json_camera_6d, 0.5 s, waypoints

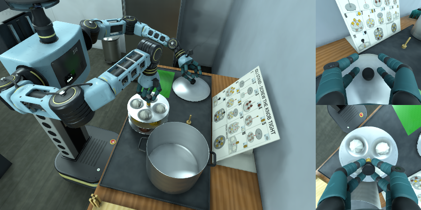R -40 -37 782, -5 68 74, 78 -43 45, 11, tips 18 -13 131, 19 14 131, -19 13 131, -19 -14 131. L 212 -167 1038, 54 84 -9, -77 44 -46, 41, tips 19 29 131, 19 -29 131, -19 -29 131, -19 29 131. Base. Camera 1556, 5 -67 -74
{"right": {"position": [-0.040, -0.037, 0.782], "rotation": [-0.619, -0.600, 0.506, 0.783, -0.429, 0.450], "gripper": 0.011, "thumb": [0.018, -0.013, 0.131], "index": [0.019, 0.014, 0.131], "middle": [-0.019, 0.013, 0.131], "ring": [-0.019, -0.014, 0.131]}, "left": {"position": [0.212, -0.167, 1.038], "rotation": [0.345, -0.314, -0.884, -0.769, 0.445, -0.458], "gripper": 0.041, "thumb": [0.019, 0.029, 0.131], "index": [0.019, -0.029, 0.131], "middle": [-0.019, -0.029, 0.131], "ring": [-0.019, 0.029, 0.131]}, "base": [0.000, 0.000, 0.000]}

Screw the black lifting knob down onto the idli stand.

{"right": {"position": [-0.040, -0.037, 0.782], "rotation": [0.253, -0.707, 0.660, 0.966, 0.221, -0.134], "gripper": 0.000, "thumb": [0.018, -0.002, 0.127], "index": [0.019, 0.001, 0.126], "middle": [-0.019, -0.003, 0.125], "ring": [-0.019, 0.001, 0.125]}, "left": {"position": [0.212, -0.167, 1.038], "rotation": [0.346, -0.314, -0.884, -0.769, 0.445, -0.459], "gripper": 0.042, "thumb": [0.019, 0.029, 0.131], "index": [0.019, -0.030, 0.131], "middle": [-0.019, -0.029, 0.131], "ring": [-0.019, 0.029, 0.131]}, "base": [0.000, 0.000, 0.000]}
